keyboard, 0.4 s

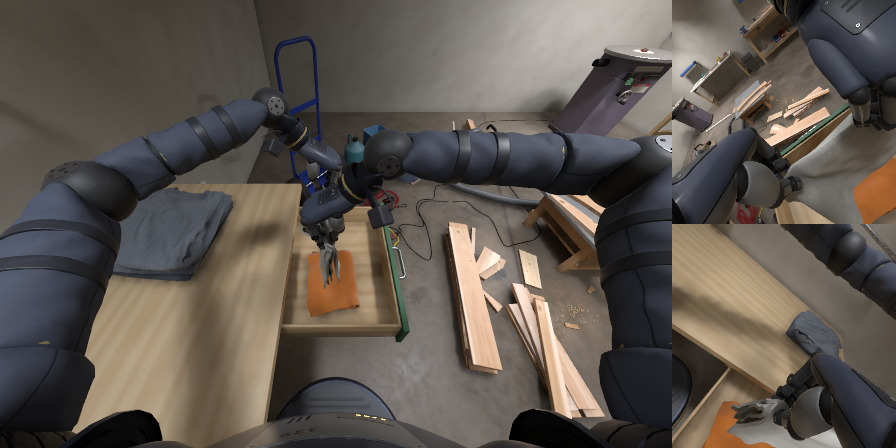R -27 378 280, 0 100 0, -100 0 1, 4, tips 10 30 125, 21 48 125, 1 51 127, -12 49 122, -27 49 109. L -26 378 444, -1 100 0, -100 -1 1, 1, tips 23 -36 125, 20 -55 127, 2 -48 125, -13 -47 122, -27 -49 110. Base. Head 0 49. Camera 1390, 0 75 66, 100 0 0

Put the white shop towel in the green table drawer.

R> a9 f28 x4 L> a8 f28 s1 x1
